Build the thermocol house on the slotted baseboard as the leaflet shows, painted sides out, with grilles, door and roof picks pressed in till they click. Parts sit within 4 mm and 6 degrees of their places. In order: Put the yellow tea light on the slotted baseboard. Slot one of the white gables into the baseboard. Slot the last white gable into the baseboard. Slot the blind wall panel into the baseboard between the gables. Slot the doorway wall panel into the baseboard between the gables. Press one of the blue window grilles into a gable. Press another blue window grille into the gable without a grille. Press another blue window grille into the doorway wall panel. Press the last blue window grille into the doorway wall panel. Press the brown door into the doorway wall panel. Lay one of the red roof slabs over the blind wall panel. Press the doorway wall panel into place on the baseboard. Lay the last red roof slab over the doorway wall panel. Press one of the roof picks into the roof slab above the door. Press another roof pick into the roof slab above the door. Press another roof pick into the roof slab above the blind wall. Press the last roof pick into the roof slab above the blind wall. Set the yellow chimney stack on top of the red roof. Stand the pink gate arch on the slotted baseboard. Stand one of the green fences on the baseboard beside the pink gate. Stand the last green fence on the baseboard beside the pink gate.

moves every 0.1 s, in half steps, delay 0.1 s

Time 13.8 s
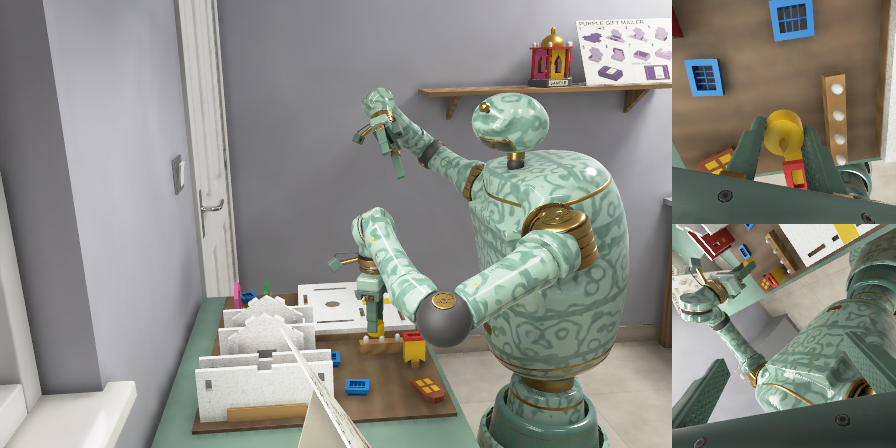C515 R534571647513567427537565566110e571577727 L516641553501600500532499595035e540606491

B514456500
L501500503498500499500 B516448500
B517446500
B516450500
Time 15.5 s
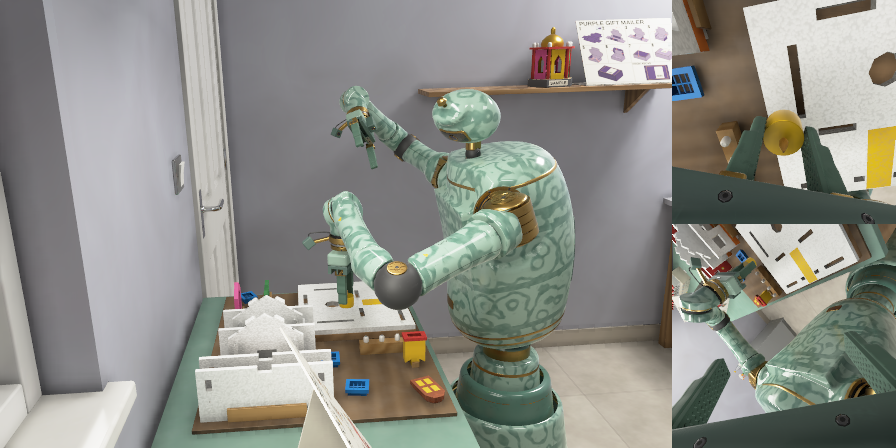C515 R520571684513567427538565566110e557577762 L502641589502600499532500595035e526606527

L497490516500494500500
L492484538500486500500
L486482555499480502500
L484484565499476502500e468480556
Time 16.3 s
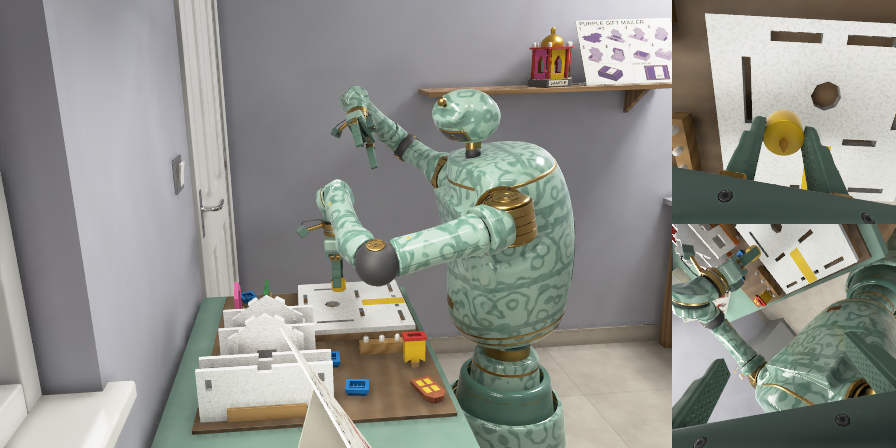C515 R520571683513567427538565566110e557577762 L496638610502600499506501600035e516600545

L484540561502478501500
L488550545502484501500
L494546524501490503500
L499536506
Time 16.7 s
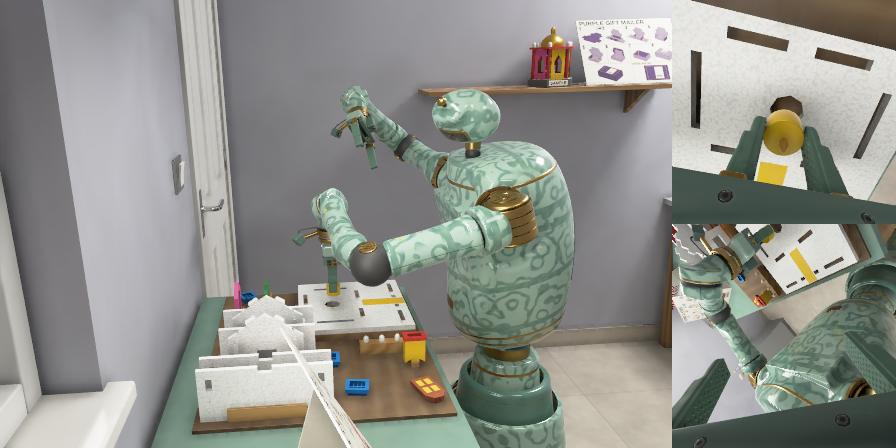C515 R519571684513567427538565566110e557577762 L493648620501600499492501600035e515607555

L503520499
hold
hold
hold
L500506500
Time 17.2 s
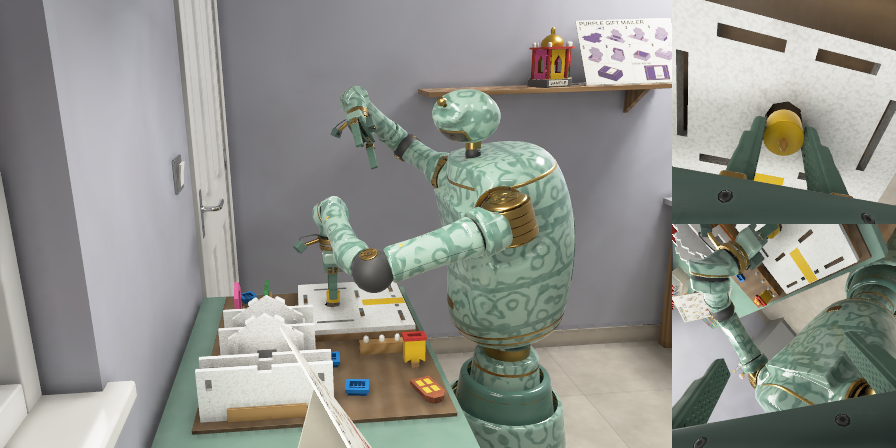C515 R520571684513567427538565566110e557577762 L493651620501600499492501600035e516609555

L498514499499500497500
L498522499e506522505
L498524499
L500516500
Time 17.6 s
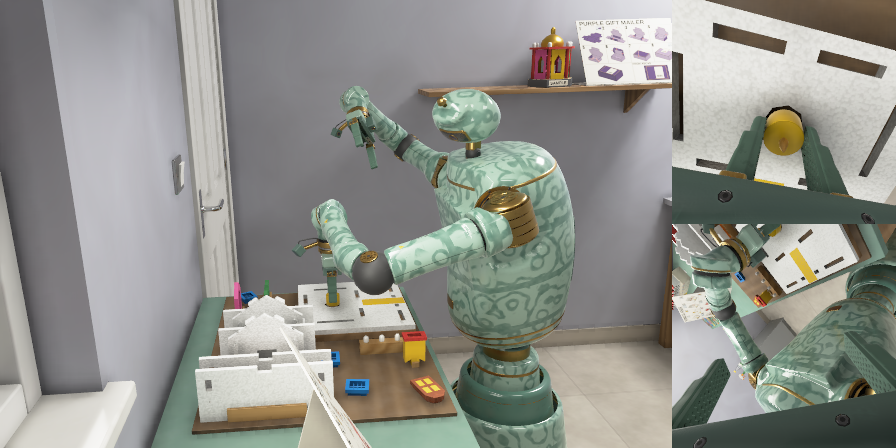C515 R519571684513567427538565566110e557577762 L492655620502600499492501600035e517613556

hold
hold
hold
L501500498500500500513
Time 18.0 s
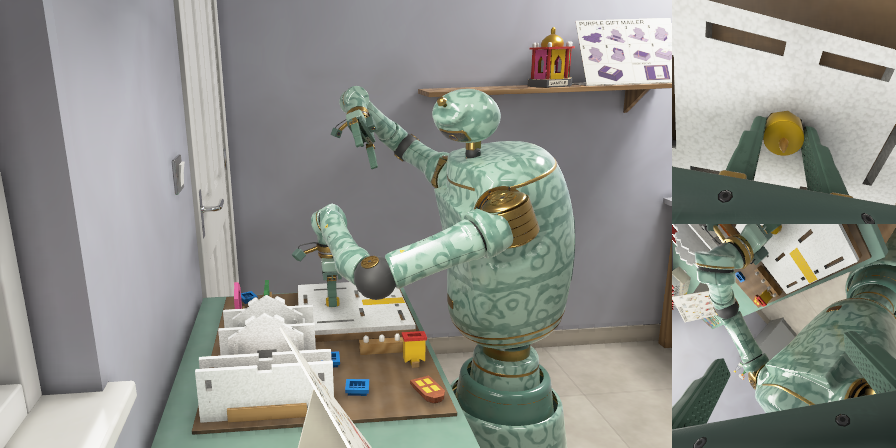C515 R520571684513567427538565566110e557577762 L492656620502600499492501600035e517613556

hold
hold
hold
L502486501
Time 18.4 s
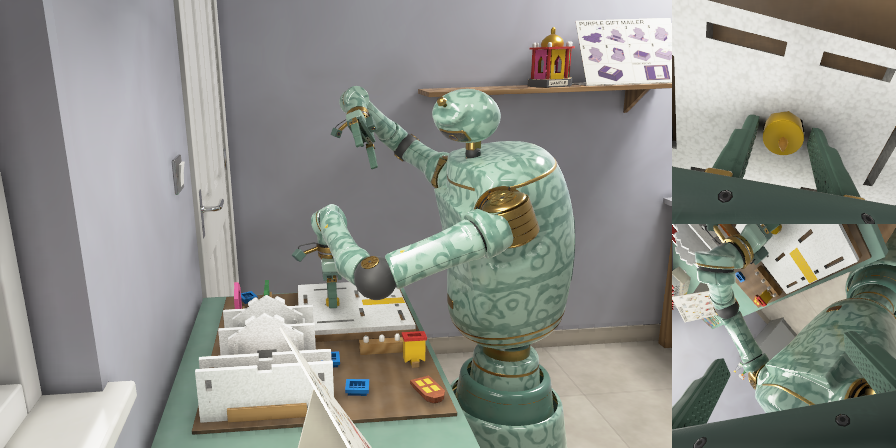C515 R520571684513567427538565566110e557577762 L492656620502600499492501600048e517613556

L502466501
L499448497500500500480
L495436491
L485430480501500503500e492454483
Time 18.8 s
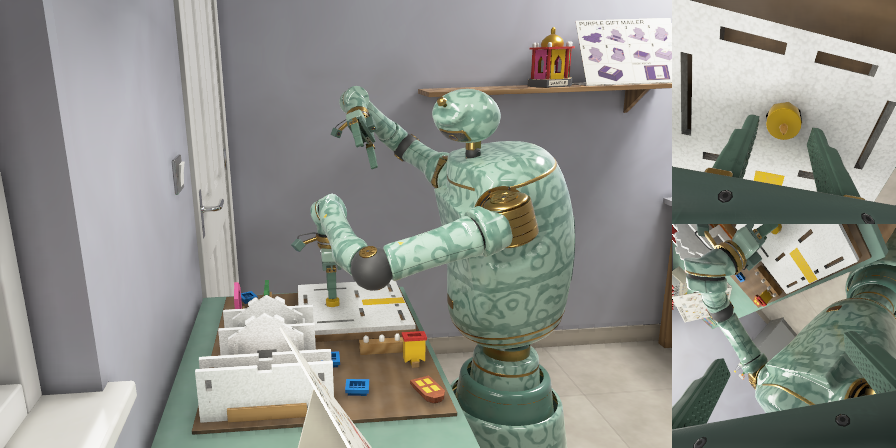C515 R520571684513567427538565566110e557577762 L492648620502600499492501600034e516608555

L472426461503500508500e497460468
L461426445502502510500
L458430437502502510500
L461434432502500510500
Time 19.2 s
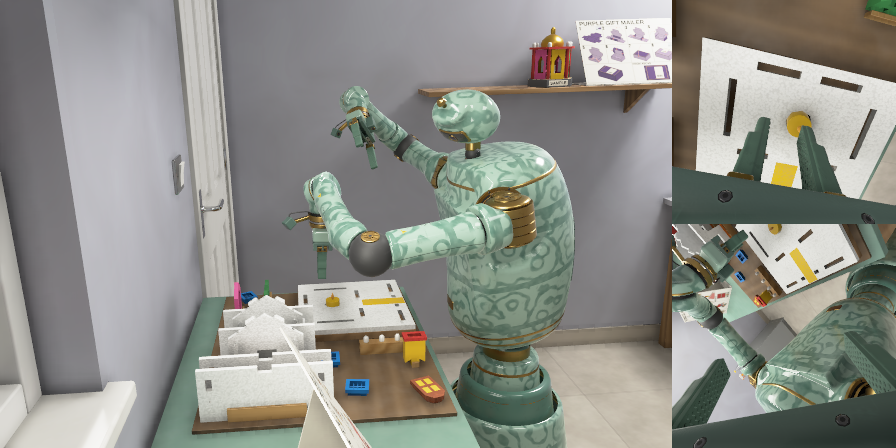C515 R519571683513567427538565566110e557578762 L484630608495600501493498600028e515595546

L463438426501500512500
L463444422501500512500e519482449
L465448416501500513500e520490450
L470458412498500514500e526494448
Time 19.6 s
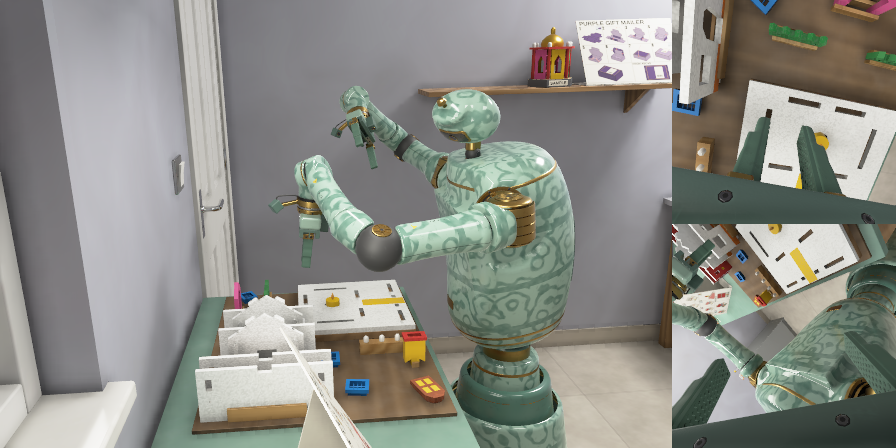C515 R520571684513567427538565566110e557578762 L476617591486599503494496600028e519590534

L470466410498498514500e527498451
L475476419497498512500e523504458
L480484432496500509500
L481490435495500511500
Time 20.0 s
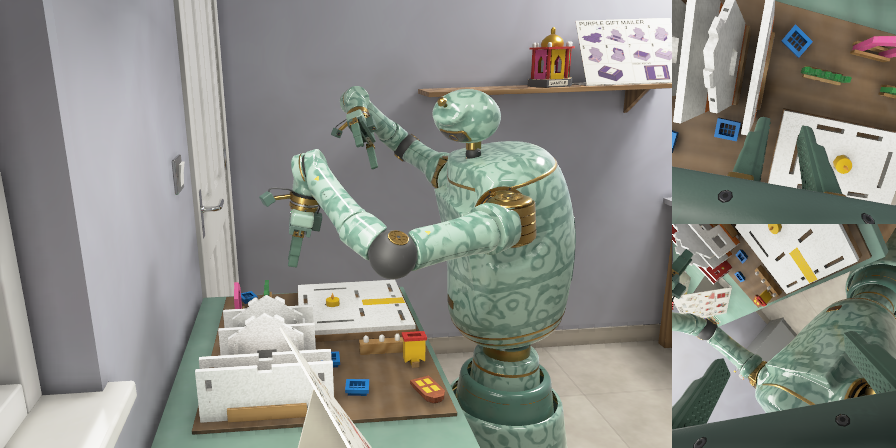C515 R519571683513567427538565566110e557578762 L471611573477597501493497600028e524591525

L482492424495498511500
L479504420495498511500e527530470
L475522425495498511500e522548479
L475536447496498509500
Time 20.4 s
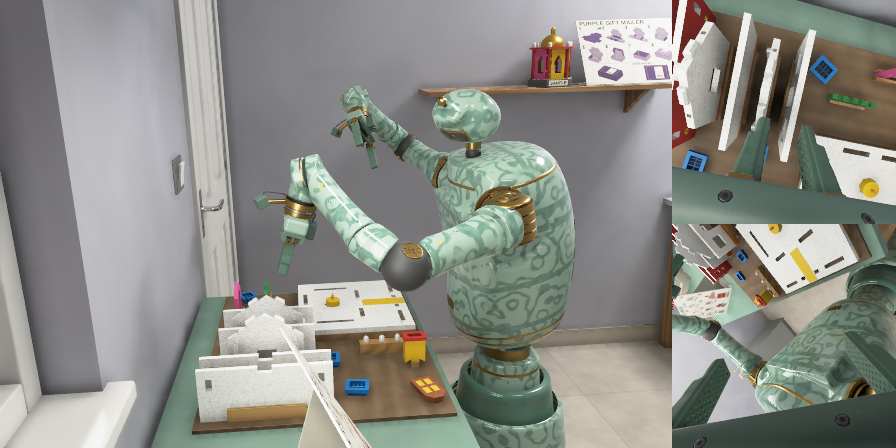C515 R520571683513567427538565566110e557577762 L466613557469595498493500600028e530597518

L480540476
L487528494
hold
L502500501
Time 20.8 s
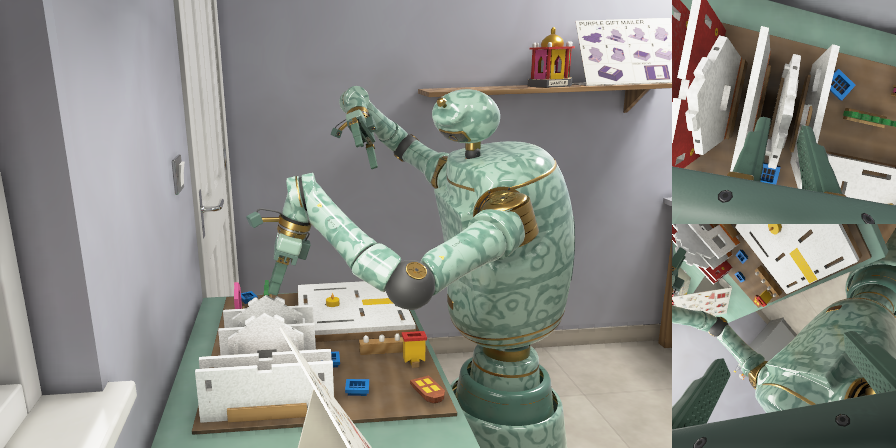C515 R520571684513567427538565566110e557577762 L463619553467594496492501600028e531603519

hold
hold
L497516501
L495530502
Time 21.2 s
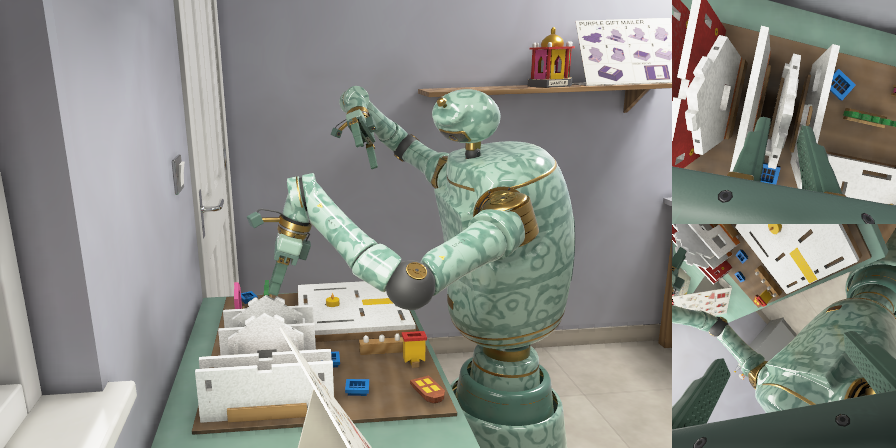C515 R520571684513567427538565566110e557577762 L463620553467594496492501600028e531604519

L492536503
L488536501
L489534500
L492528499
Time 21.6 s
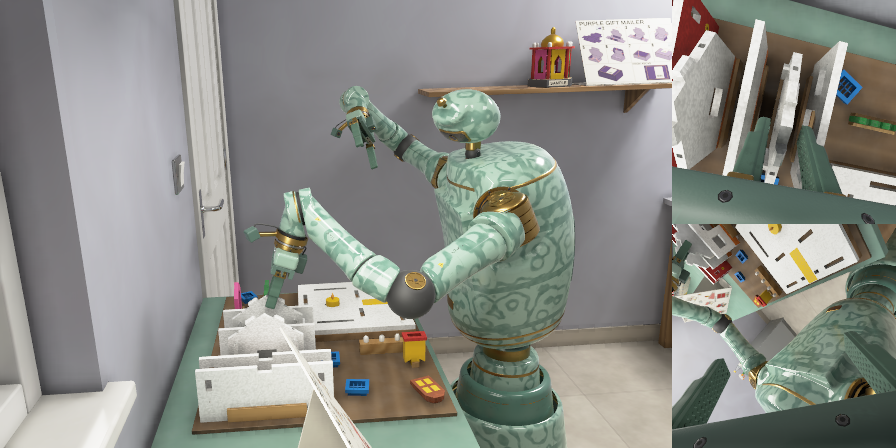C515 R519571684513567427538565566110e557577762 L460628554467594496492501600028e531609520

L496514500
L499504502
hold
L503498499500500500497
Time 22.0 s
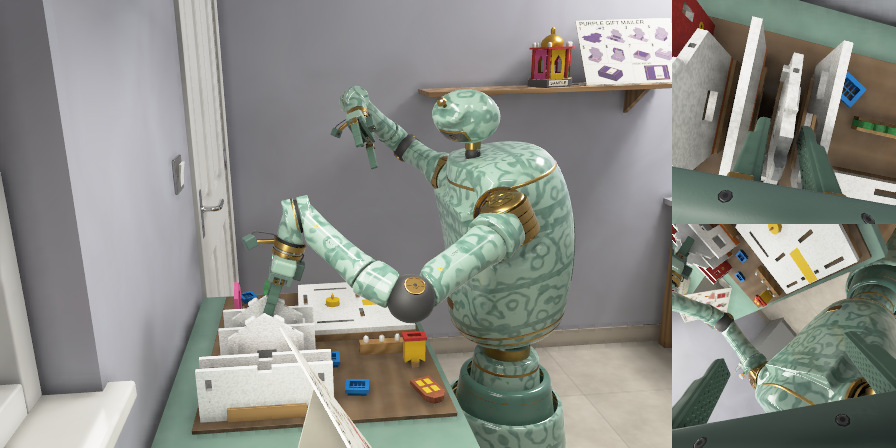C515 R520571684513567427538565566110e557577762 L460630554467594496492501600028e531611521

hold
L500498500
L500498500499500502497e500508504
hold
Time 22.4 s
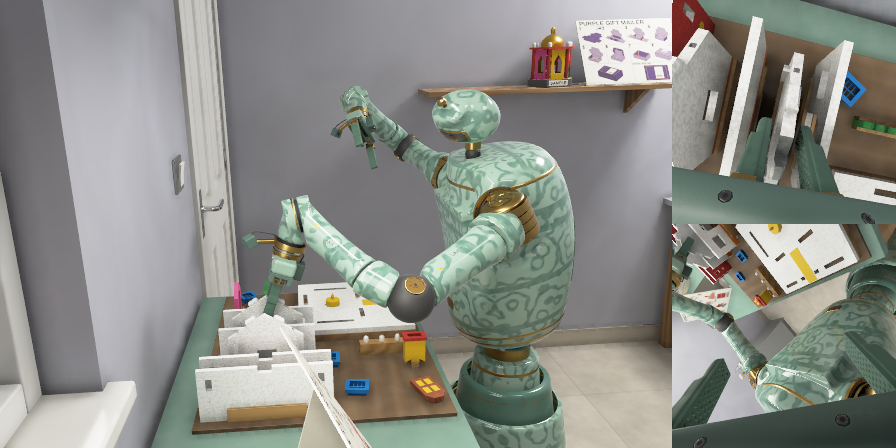C515 R520571684513567427538565566110e557577762 L460630553466594496492501600022e532611521

L502500501500500500497
hold
L500500500500500500497
hold
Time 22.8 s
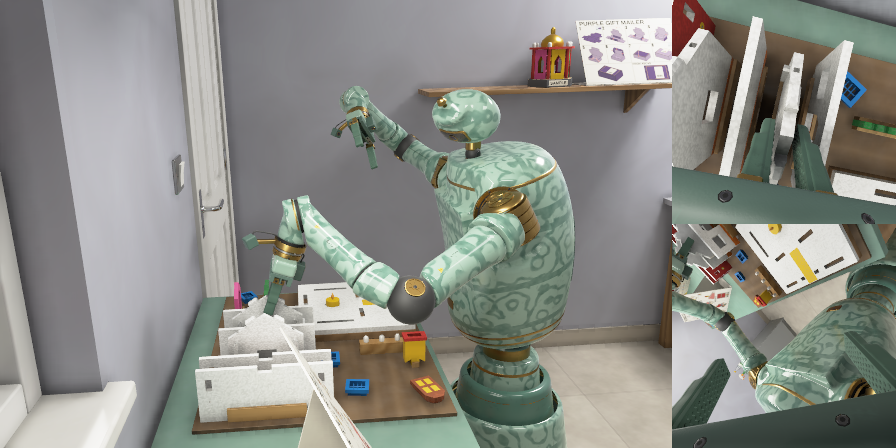C515 R520571683513567427538565566110e557577762 L460630553466594496492501600015e532612521

L502498501500500500497
hold
L501498498500500500497
hold
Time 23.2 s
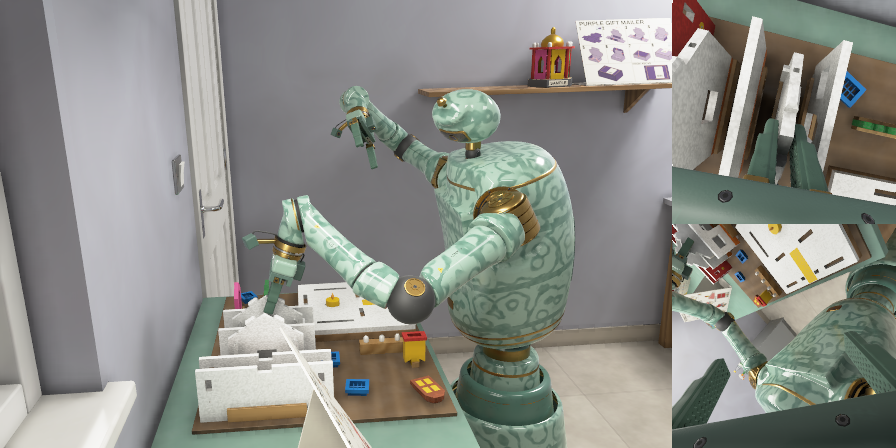C515 R520571684513567427538565566110e557577762 L460630553466594496492501600010e531611521

L500500500500500500497
hold
hold
L502496501
L502474501
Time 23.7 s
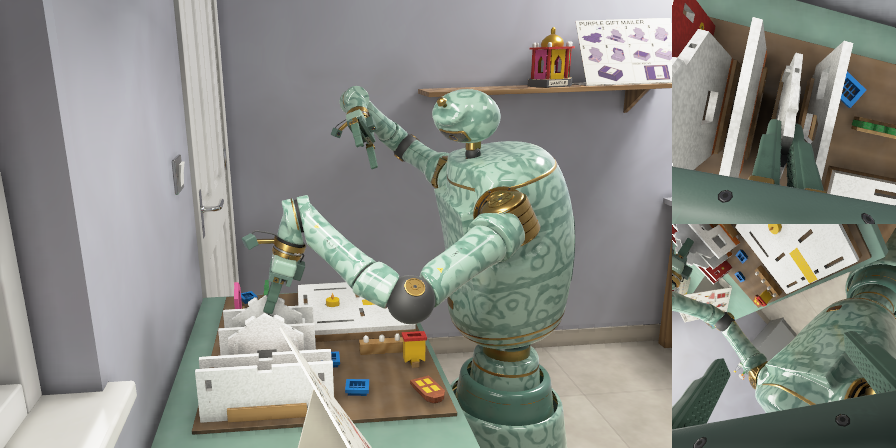C515 R520571684513567427538565566110e557577762 L460630553467594496492501600007e531611522

L501448498
L501422498
L501408503
L506402516
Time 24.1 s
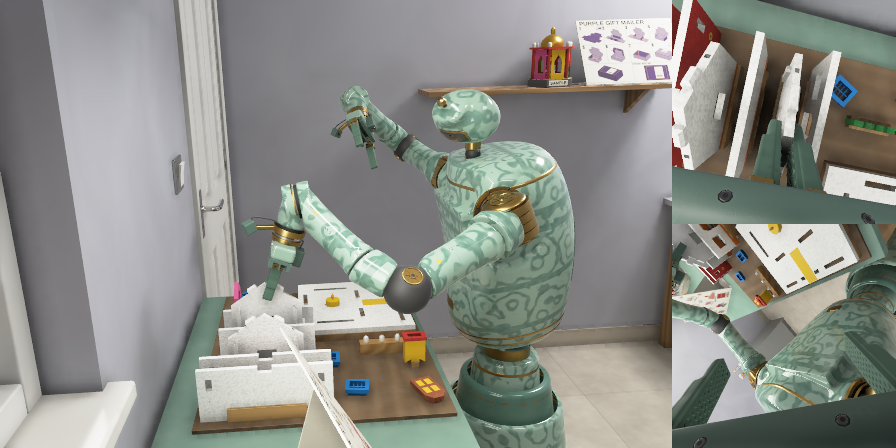C515 R520571683513567427538565566110e557577762 L460620553466594496492501600007e529604521

L514402533
L520406548
L523410561
L525418566498500499500e491408529
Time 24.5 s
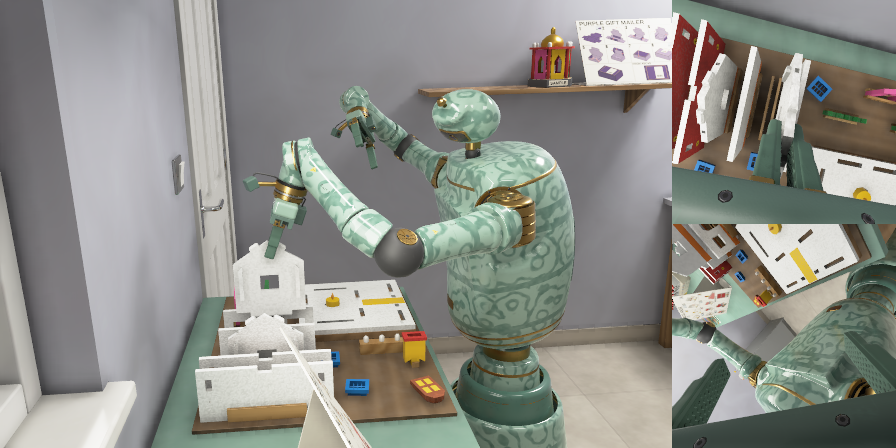C515 R520571683513567427538565566110e557577762 L463596562466594496492501600007e525581524

L527422571e499406532
L529428577
L531434582
L530450584
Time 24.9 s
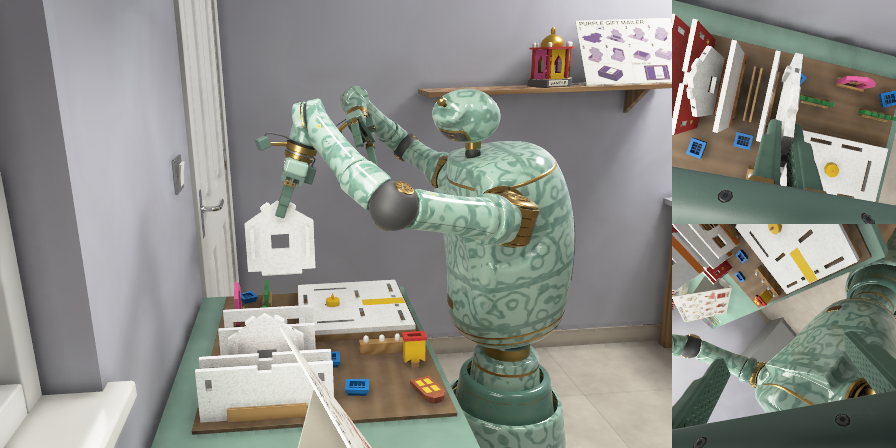C515 R520571683513567427538565566110e558577762 L468580578467594496492502600007e524561534

L531460582
L527474571
L523488565e494480543
L528502574e490490546
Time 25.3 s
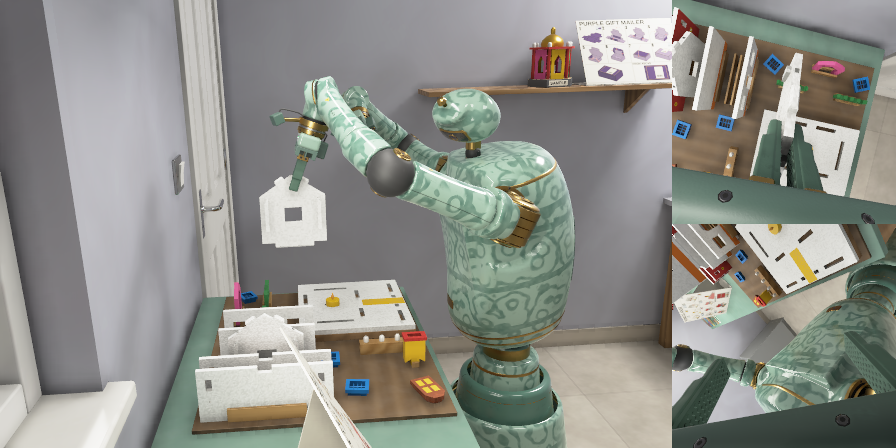C515 R520571684513567427538565566110e557577762 L474572596467594496492502600007e524553545

L533512587e491488553
L534526594e489494559
L534542594e484510561
L533556587
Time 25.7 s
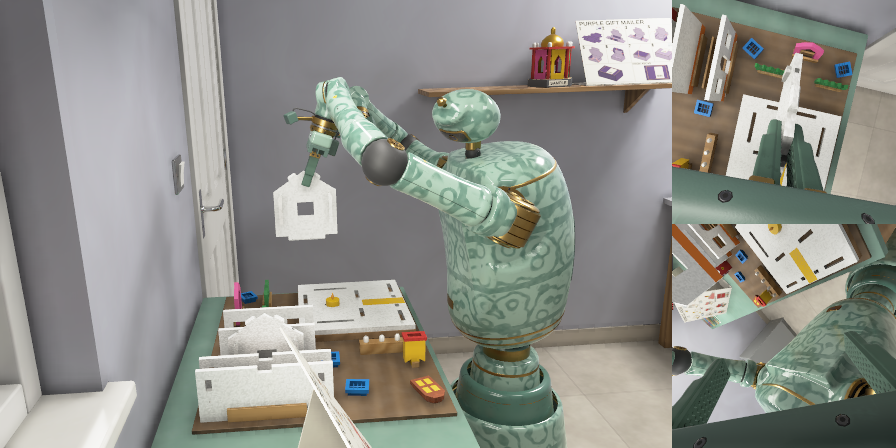C515 R520571684513567427538565566110e557577762 L481576615467594495492502600007e521552558

L531566582502500501500
L529572577
L529578572
L527582567e484548550
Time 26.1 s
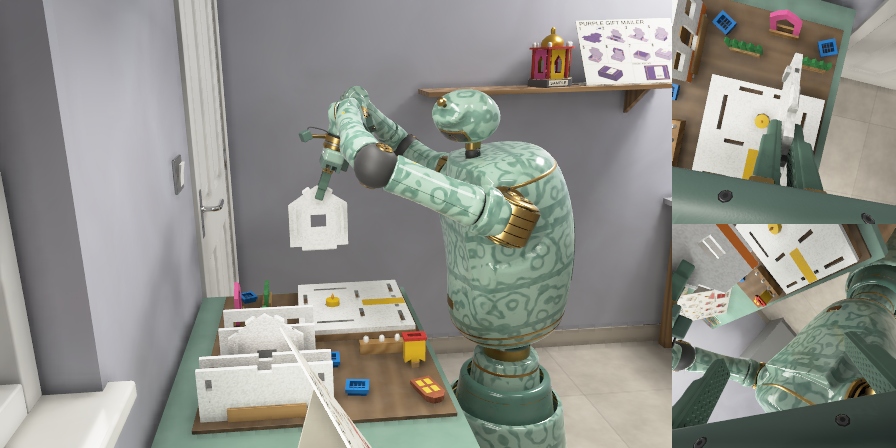C515 R520571684513567427538565566110e557577762 L486589631467594495491502600007e518556567

L523584561502502501500e483558547
L518584548e485560537
L513582530
L508566517
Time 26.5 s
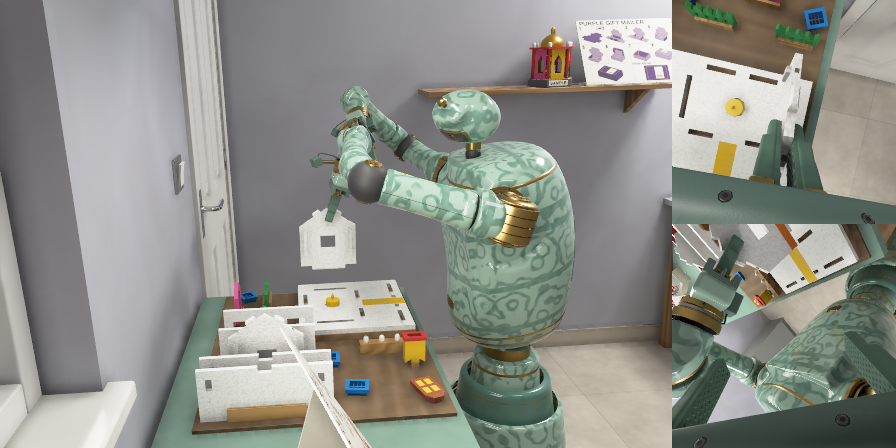C515 R519571684513567427538565566110e557577762 L491611645467594495492502600007e514570578

L505546504
L502524501
hold
hold
